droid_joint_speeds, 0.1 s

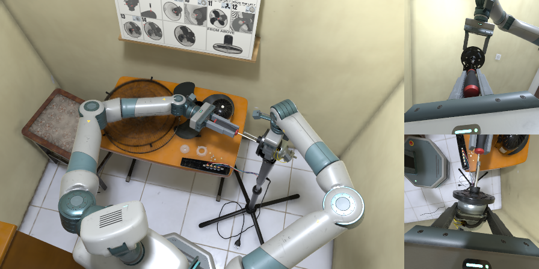R joints 113 32 -110 93 -72 83 -32, 640 -181 984, 0 -2 -100, 100 -2 0, 81. L joints 69 39 -86 89 -2 40 93, 639 -15 955, 1 -100 3, -94 0 34, 30. Torso joints 626. Base. Camera 37 -262 2259, 36 24 -90, 50 -87 -3

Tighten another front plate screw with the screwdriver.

[0.00, 0.00, 0.00, 0.00, 0.00, 0.00, 0.00, 0.44, 0.29, -0.02, -0.44, -0.04, 0.47, 0.07, 1.30, 0.84, 0.000, 0.000, 0.000, 0.00]
